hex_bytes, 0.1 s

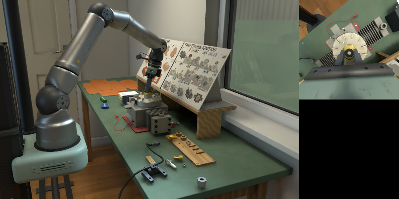R -13 350 1364, -27 96 5, 15 -1 99, 28. Base. Camera 539, 0 29 96, 100 0 0

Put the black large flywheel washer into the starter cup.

7FA7FF804800800800C71800800800
